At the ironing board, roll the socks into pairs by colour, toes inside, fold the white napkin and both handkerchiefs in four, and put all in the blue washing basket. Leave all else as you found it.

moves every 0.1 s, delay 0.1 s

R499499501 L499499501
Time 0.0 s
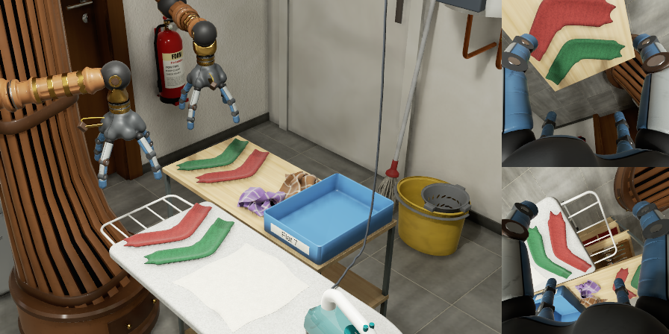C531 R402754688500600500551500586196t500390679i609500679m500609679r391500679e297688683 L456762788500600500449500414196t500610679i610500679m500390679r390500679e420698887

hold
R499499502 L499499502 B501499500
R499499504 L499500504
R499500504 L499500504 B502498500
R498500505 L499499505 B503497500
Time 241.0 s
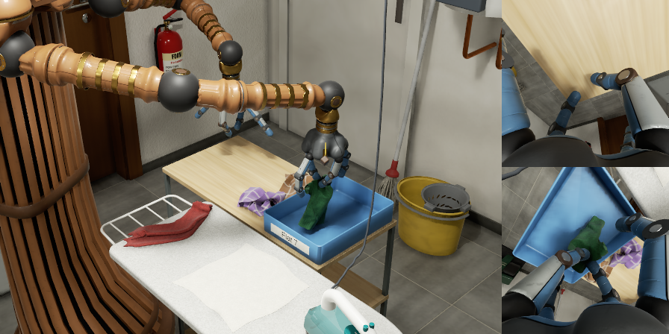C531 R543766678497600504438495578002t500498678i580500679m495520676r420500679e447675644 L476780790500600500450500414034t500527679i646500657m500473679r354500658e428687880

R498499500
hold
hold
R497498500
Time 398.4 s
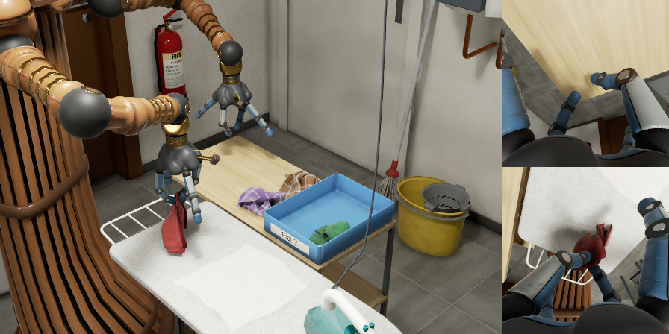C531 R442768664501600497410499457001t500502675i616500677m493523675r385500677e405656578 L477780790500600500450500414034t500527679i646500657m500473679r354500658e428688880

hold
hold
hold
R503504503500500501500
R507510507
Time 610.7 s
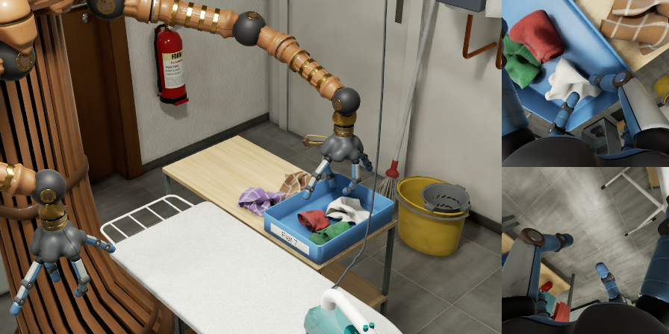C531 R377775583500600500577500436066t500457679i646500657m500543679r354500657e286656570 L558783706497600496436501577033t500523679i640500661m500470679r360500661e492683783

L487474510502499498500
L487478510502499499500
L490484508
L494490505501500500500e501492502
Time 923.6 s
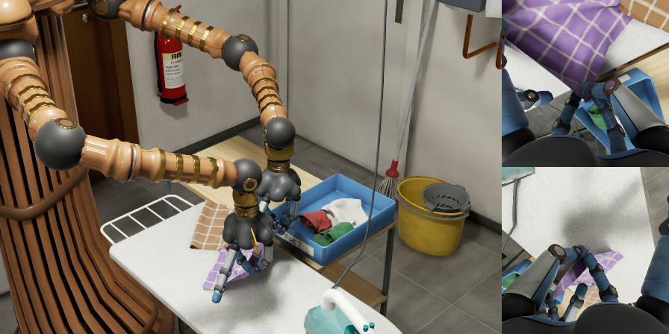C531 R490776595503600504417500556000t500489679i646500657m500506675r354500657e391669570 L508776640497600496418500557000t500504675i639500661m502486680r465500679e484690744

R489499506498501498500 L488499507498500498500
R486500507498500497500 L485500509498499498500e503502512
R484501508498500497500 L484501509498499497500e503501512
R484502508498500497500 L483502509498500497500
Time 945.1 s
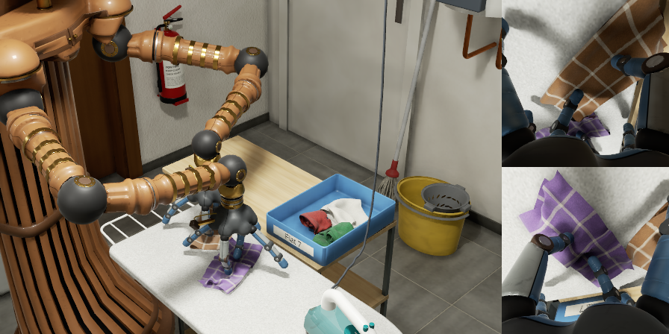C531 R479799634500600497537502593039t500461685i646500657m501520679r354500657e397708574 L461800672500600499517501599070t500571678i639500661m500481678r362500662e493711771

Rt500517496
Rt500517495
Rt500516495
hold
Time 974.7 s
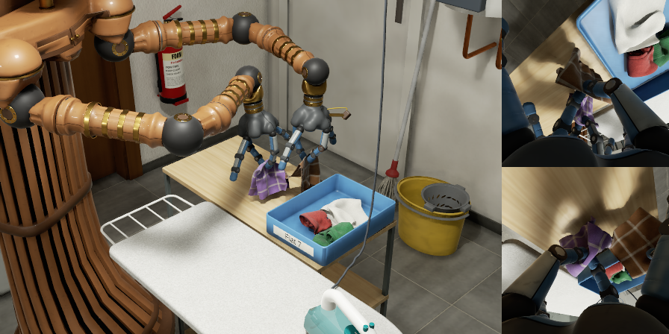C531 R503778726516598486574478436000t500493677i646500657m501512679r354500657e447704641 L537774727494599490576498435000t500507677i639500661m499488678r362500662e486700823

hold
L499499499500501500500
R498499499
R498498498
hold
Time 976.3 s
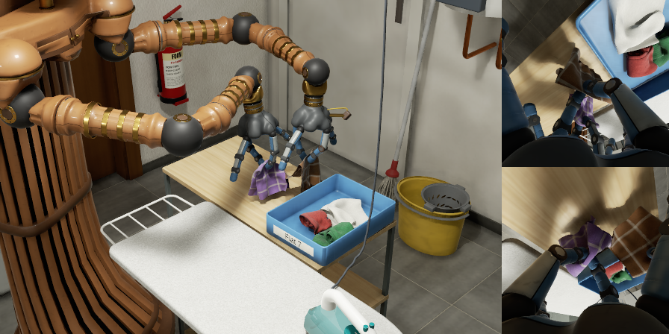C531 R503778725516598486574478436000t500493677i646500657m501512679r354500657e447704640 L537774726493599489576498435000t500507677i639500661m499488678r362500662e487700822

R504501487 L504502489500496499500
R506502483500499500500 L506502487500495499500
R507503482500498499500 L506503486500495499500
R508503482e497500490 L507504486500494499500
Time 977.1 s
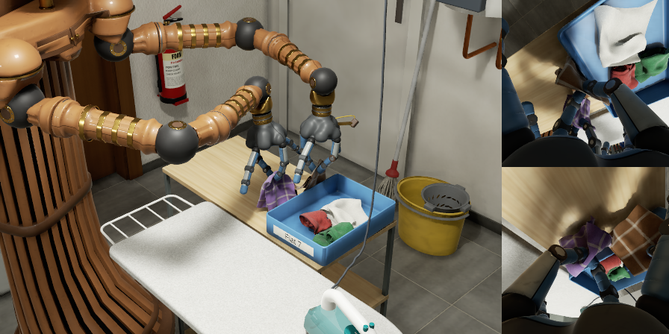C531 R510781711516598487577479440000t500493677i646500657m501512679r354500657e444705632 L545778715496599488585497447000t500507677i639500661m499488678r362500662e491702811

R511502487e499502498 L510507487500499499500
R511502488e499501498 L511508487
R511502488e499501498 L511508488499500499500
R511502488 L511508488
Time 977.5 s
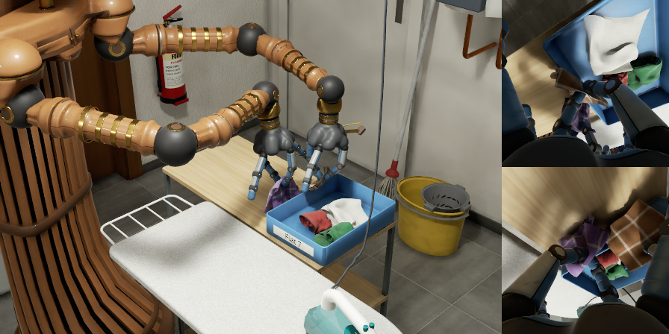C531 R516782705516598487577479440000t500493677i646500657m501512679r354500657e443705630 L550782709496599488585497448000t500507677i639500661m499488678r362500662e492704803

R511502488 L512508488499500498500
R512502488 L512509488
R511502488 L511509488
R511501488 L510509488
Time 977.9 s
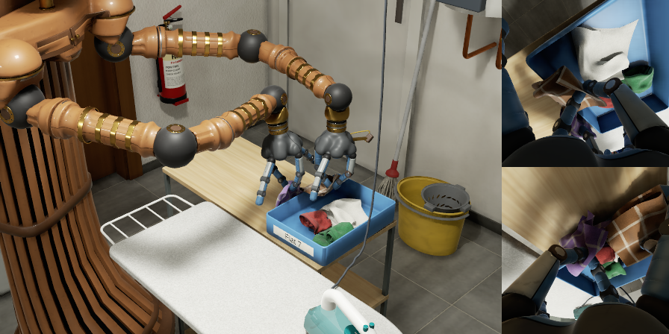C531 R522784700516598487577479440000t500493677i646500657m501512679r354500657e443706630 L556787704497599487585495448000t500508677i639500661m499488678r362500662e493707796

R511501488 L510509488500500498500e502504477
R511501488500499499500 L511509488e502503475
R511502488 L511508488
R509501489 L509508489
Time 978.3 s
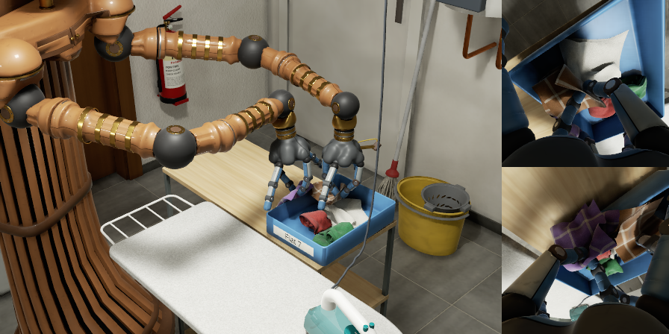C531 R527785695517598487578479441000t500493677i646500657m501512679r354500657e443707629 L562791699498599487585495448000t500508677i639500661m499488678r362500662e494709786

R508500490 L507507491499499499500
R505500493 L504504494
R502500496 L502501497
L501499498500500498500
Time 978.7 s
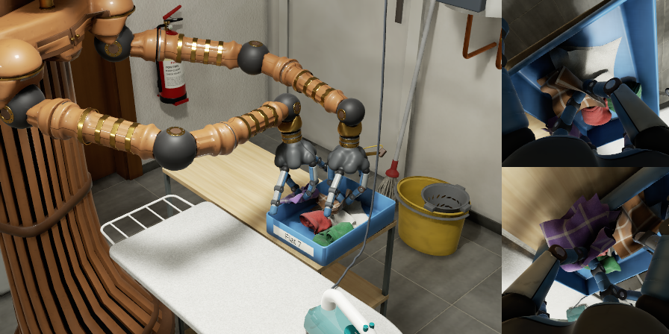C531 R530785692517598487578479441000t500493677i646500657m501512679r354500657e443707629 L565794696499599486586494449000t500508677i639500661m499488678r362500662e494710782

hold
hold
hold
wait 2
L497498499
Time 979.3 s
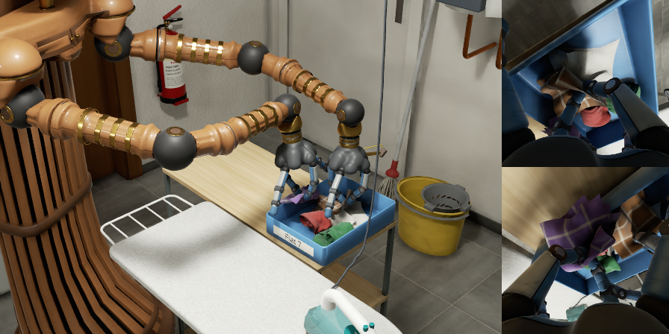C531 R530785692517598487578479441000t500493677i646500657m501512679r354500657e443707629 L565794696500599486586493449000t500508677i639500661m499488678r362500662e494710782

hold
L498498499
hold
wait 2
R500499498e502498504 L499499499
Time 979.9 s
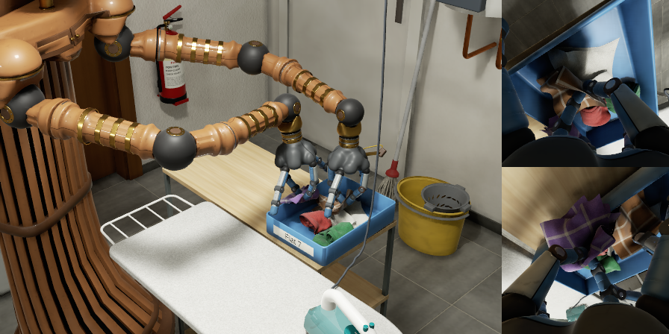C531 R530785692517598487578479441000t500493677i646500657m501512679r354500657e443707629 L565794696500599486586493449000t500508677i639500661m499488678r362500662e494710782

R501499497 L500500497
R503500496501500500500 L503502495
R505502494 L505504494
R507502491 L506505493
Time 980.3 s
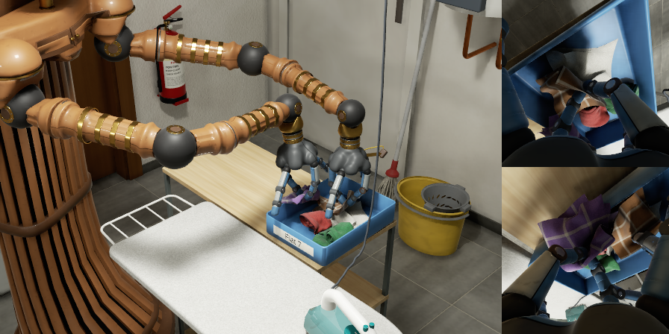C531 R532786691517598487578479441000t500493677i646500657m501512679r354500657e443707629 L566795694500599486586493449000t500508677i639500661m499488678r362500662e494711778

R507501491 L506505491
R507501491 L507505492500500499500
R507501492 L507504492
R506501493 L506504492
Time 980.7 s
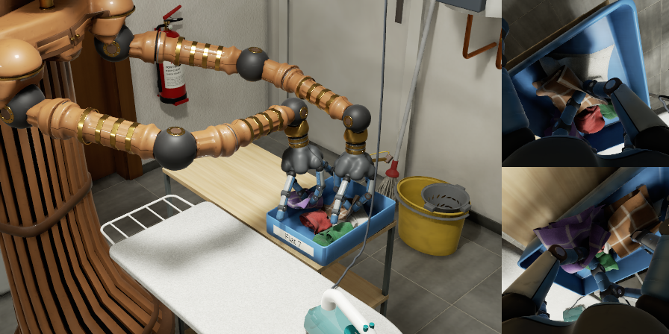C531 R536787687516598487578479441000t500493677i646500657m501512679r354500657e443707630 L570798691500599486586493449000t500508677i639500661m499488678r362500662e493712770

R506501493 L505504493
R504501495 L503502495499500498500
R501500497 L501500497
R499499499
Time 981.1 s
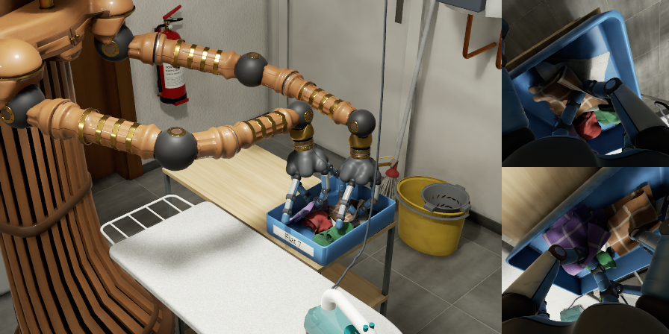C531 R538788684516598487578479441000t500493677i646500657m501512679r354500657e443708630 L573799688501599485585492449000t500508677i639500661m499488678r362500662e492713766

hold
hold
hold
hold
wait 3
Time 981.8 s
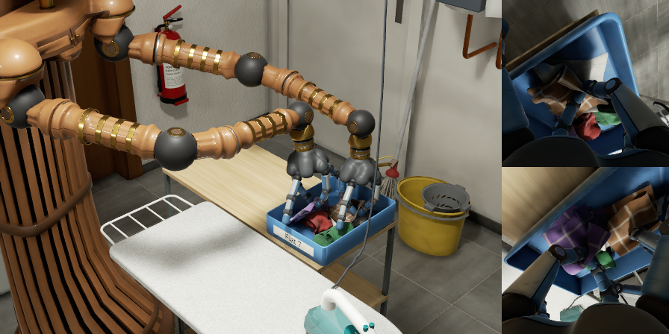C531 R538788684517598487578479441000t500493677i646500657m501512679r354500657e443708630 L573799688501599485585491449000t500508677i639500661m499488678r362500662e492713766

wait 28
Lt500509500m501494501
hold
Lt500511502m501494501
Lm500494500
Lm500494500
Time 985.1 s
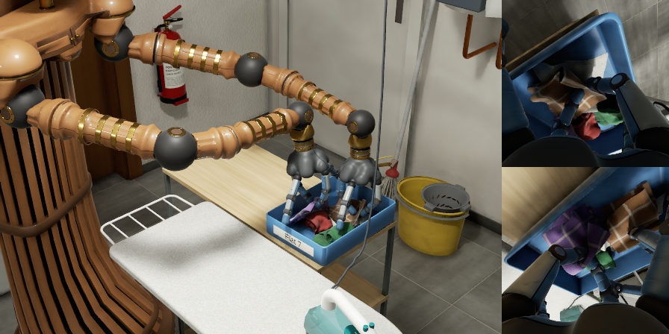C531 R538788684517598487578479441000t500493677i646500657m501512679r354500657e443708630 L573799688501599485585491449015t500518678i639500661m500483679r362500662e492713766

Lm500494500
Lm500494500
Lm500494500
hold
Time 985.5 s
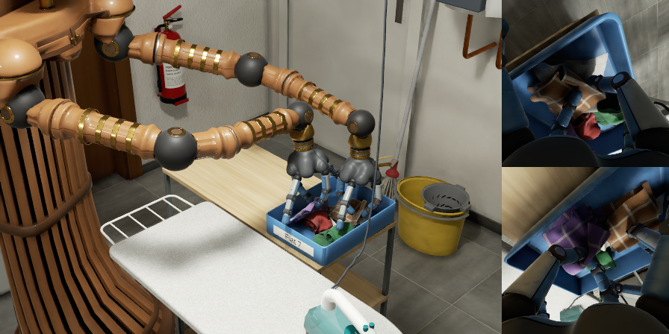C531 R538788684517598487578479441000t500493677i646500657m501512679r354500657e443708630 L573799688501599485585491449024t500520679i639500661m500477678r362500662e492713766

hold
hold
hold
hold
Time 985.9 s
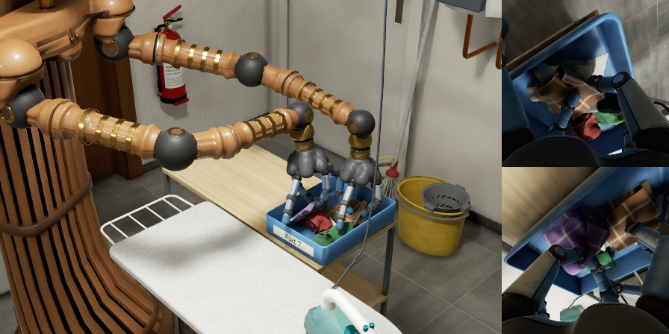C531 R538788684517598487578479441000t500493677i646500657m501512679r354500657e443708630 L573799688501599485585491449027t500520679i639500661m500473678r362500662e492713766

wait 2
L498496500
L498492500500499500500
L498485500
R499499500 L498480500500499500500
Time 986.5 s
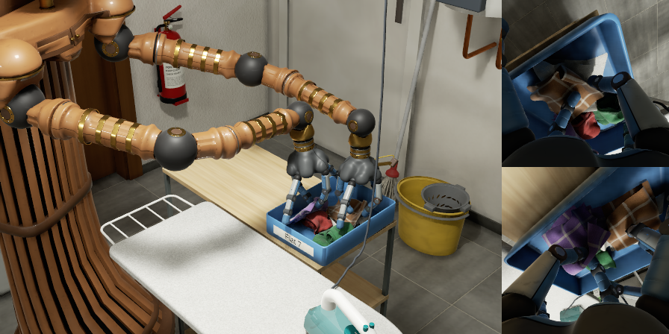C531 R539788684517598487578479441000t500493677i646500657m501512679r354500657e443708630 L573797688501599485586491450027t500520679i639500661m500473678r362500662e492712766

L499476501500498500500e502487493
R499500499 L500474503501497500500
L501472503500497500500
R500500498501501501500 L501473503500496501500
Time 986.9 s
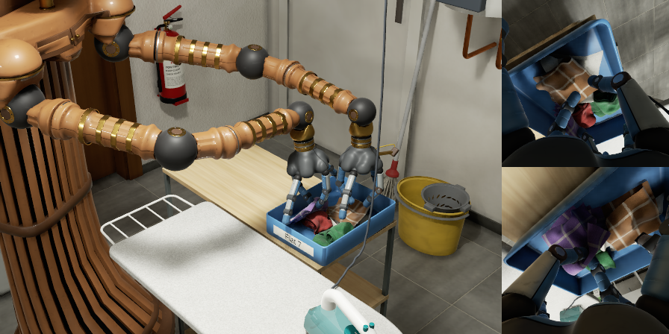C531 R539788684517598487578479441000t500493677i646500657m501512679r354500657e443708631 L574787689502599485587491452027t500520679i639500661m500473678r362500662e494706769

R502500497501501502500 L503474507500495501500
R503501496501500502500 L504475509500495501500
R503501496501500502500 L505475512500495501500
R503501494502501501500 L505475513500494501500
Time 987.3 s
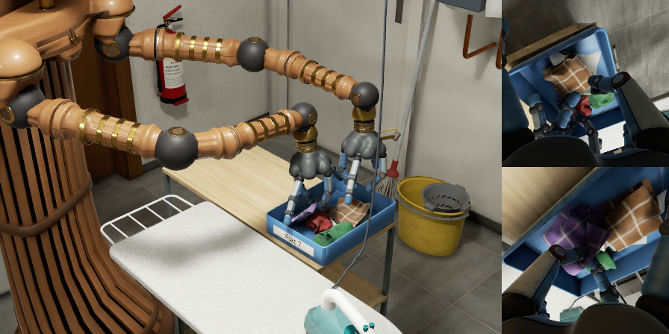C531 R540789683514598489578482440000t500493677i646500657m501512679r354500657e444709633 L576776692502599485591492459027t500520679i639500661m500473678r362500662e494701771

R503501494502501501500e502500507 L505476514500494501500e501488497
R504501494501501501500 L505477513500495501500e499487495
R504500494501501502500 L504478514500495501500
R503501495501501503500 L503480515501494501500
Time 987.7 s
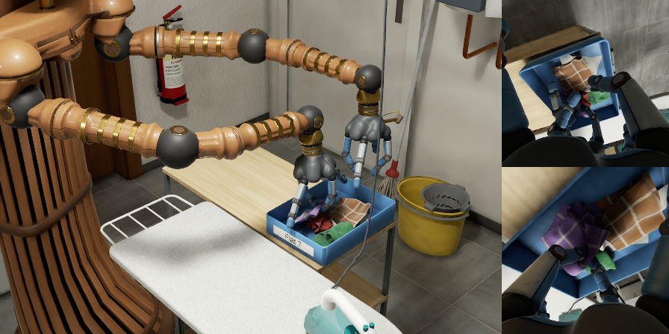C531 R542790681511599491577486438000t500493677i646500657m501512679r354500657e445709634 L579766698502599485594493467027t500520679i639500661m500473678r362500662e495695774

R505501495501501503500 L503480517501493501500
R504502495501501504500 L502482518501493501500
R504501495501501504500 L501482520502493501500
R504501495500501503500 L500483521502493501500
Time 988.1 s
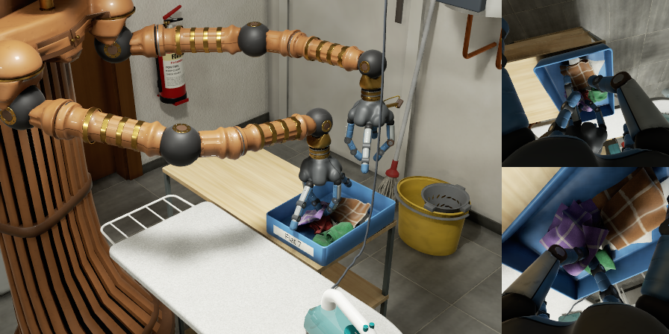C531 R545791679505600493577492437000t500493677i646500657m501512679r354500657e446710641 L581758706502599486597495477027t500520679i639500661m500473678r362500662e495691778

R504501494500501503500 L500485520502494500500
R503501495500501502500 L500488517501495501500
R501500497500501501500 L499491512501496501500
R499500498500501501500 L498494507
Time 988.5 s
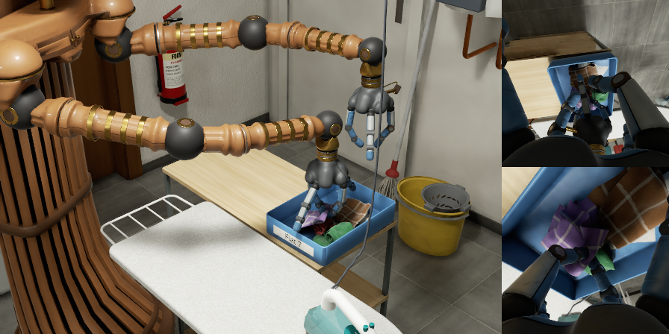C531 R547792677500600493576495436000t500493677i646500657m501512679r354500657e448710647 L583752715502599489599497486027t500520679i639500661m500473678r362500662e495688783

hold
R498499499
hold
hold
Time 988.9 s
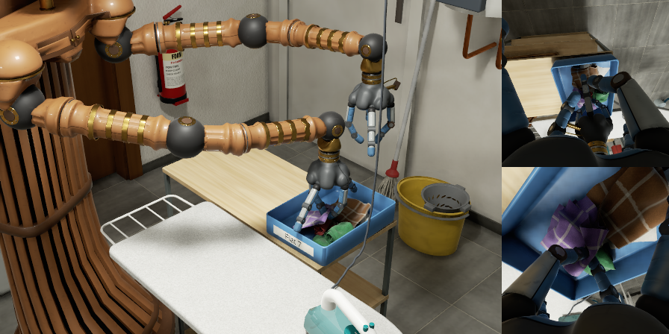C531 R547792676499600493576496435000t500493677i646500657m501512679r354500657e448710649 L583752716502599489599497487027t500520679i639500661m500473678r362500662e495688783

hold
hold
hold
R497498500
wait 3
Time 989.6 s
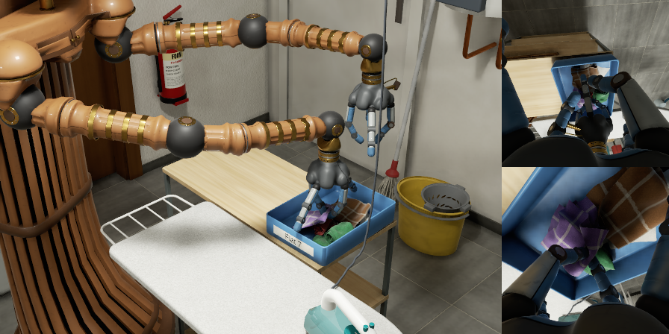C531 R547792677499600493576496435000t500493677i646500657m501512679r354500657e448710648 L583752716502599489599497487027t500520679i639500661m500473678r362500662e495688783

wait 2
Rt500496500m499503500
Rt500491501m499506501
Rt500490502
Rt500491502m499506501
Rm499506500
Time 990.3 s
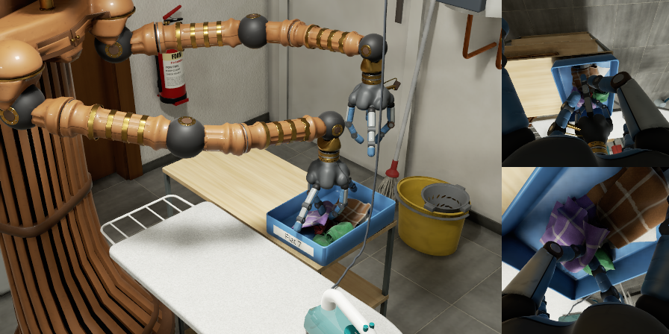C531 R547792677499600493576496435014t500484678i646500657m500517679r354500657e448710648 L583752716502599489599497487027t500520679i639500661m500473678r362500662e495688783

Rm500506500
Rm500506500
Rm500506500
Rm500506500
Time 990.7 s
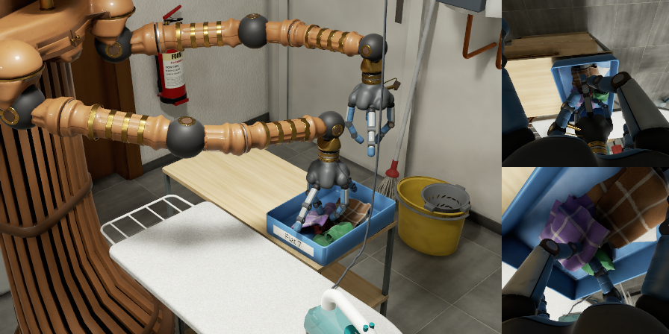C531 R547792677499600493576496435023t500480679i646500657m500523679r354500657e448710648 L583752716502599489599497487027t500520679i639500661m500473678r362500662e495688783

Rm500506500
Rm500506500
Rm500506499
Rm500506499
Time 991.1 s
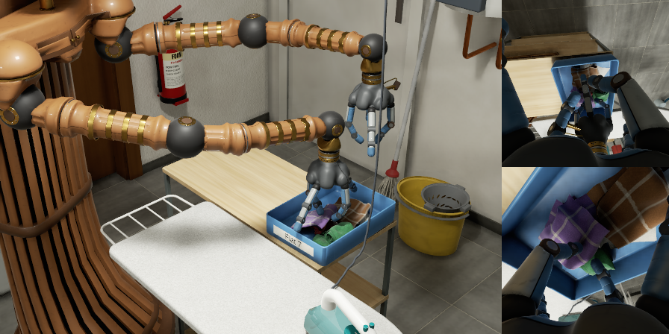C531 R547792677499600493576496435030t500480679i646500657m500530679r354500657e448710648 L583752716502599489599497487027t500520679i639500661m500473678r362500662e495688783

Rm500506499
Rm500508500
Rm500509501
Rm500509501
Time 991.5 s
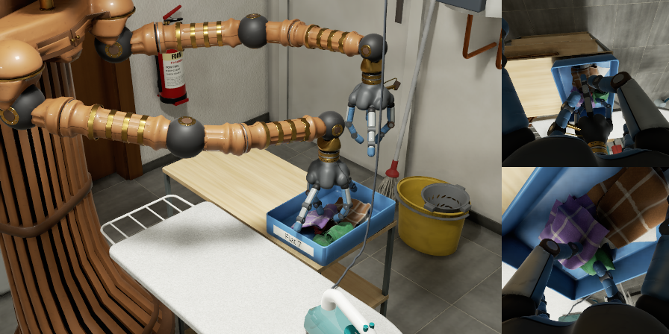C531 R547792677499600493576496435038t500480679i646500657m500537678r354500657e448710648 L583752716502599489599497487027t500520679i639500661m500473678r362500662e495688783

hold
hold
R497496499
R498492499
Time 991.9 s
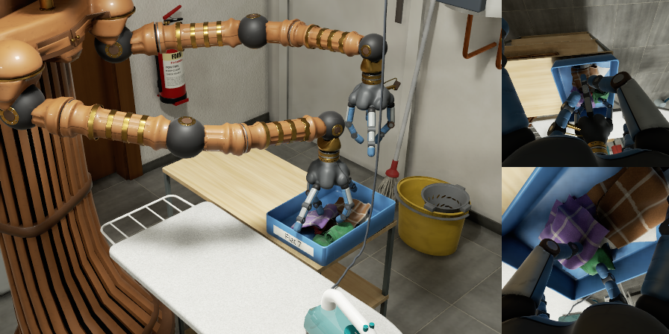C531 R547792677499600493576496435045t500480679i646500657m500545679r354500657e448710648 L583752716502599489599497487027t500520679i639500661m500473678r362500662e495688783

R498485498
R498479499e502488507
R498475499501500500500
R496472499501499500500
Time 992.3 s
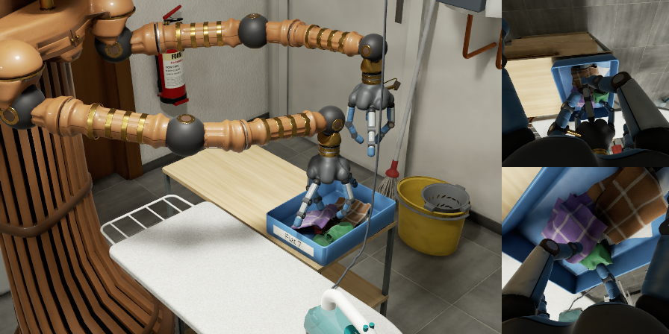C531 R547785676500600493576496435045t500480679i646500657m500545679r354500657e448705646 L583752716502599489599497487027t500520679i639500661m500473678r362500662e495688783

R491472498501499501500
R488471497501499501500
R483472497502498501500
R479474496502498501500
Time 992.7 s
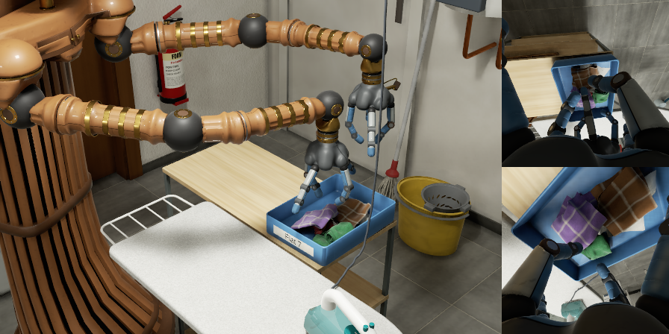C531 R544773676499600495577497437045t500480679i646500657m500545679r354500657e446700638 L583752716502599489599497487027t500520679i639500661m500473678r362500662e495688783

R477476496501498501500e493491479
R476479496501498501500e493492480
R476483497502498501500e494493481
R476487497502498501500e492498481
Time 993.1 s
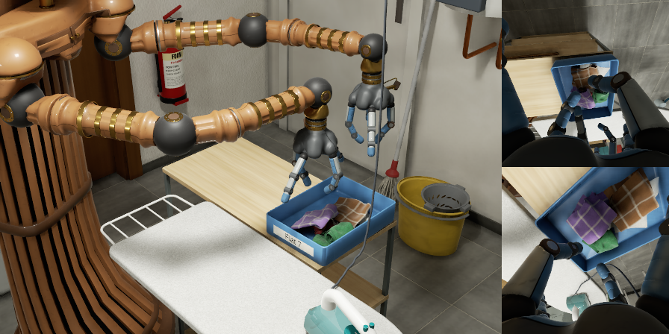C531 R534763675499600496579498439045t500480679i646500657m500545679r354500657e442695625 L583751716502599489599497487027t500520679i639500661m500473678r362500662e495687784

R475487496501497501500e492501482
R474487496501497501500e492497482
R472491496501497501500
R471490496501497500500
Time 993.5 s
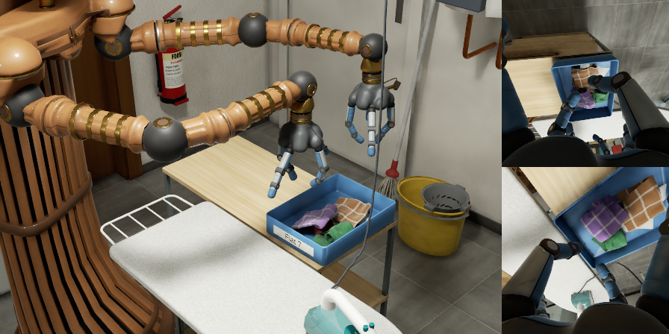C531 R524758673500600498582499443045t500480679i646500657m500545679r354500657e437694614 L583752716502599489599497487027t500520679i639500661m500473678r362500662e495688783

R470490496501498500500
R468493496501498501500
R470495497502497501500
R473497497e490501485
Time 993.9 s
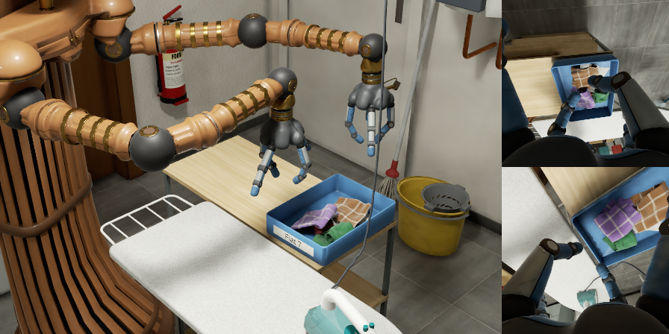C531 R511754672501600499584499446045t500480679i646500657m500545679r354500657e430695604 L583752716502599489599497487027t500520679i639500661m500473678r362500662e495688783

R480499498501499501500
R487499499500499501500
hold
R498499499
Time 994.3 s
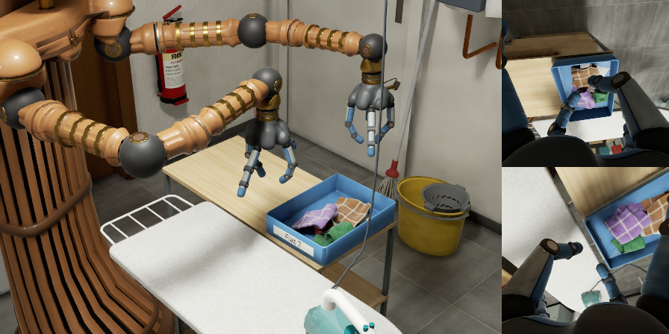C531 R503754672500600500585499448045t500480679i646500657m500545679r354500657e428695600 L583752716502599489599497487027t500520679i639500661m500473678r362500662e495688783

hold
hold
hold
hold
hold
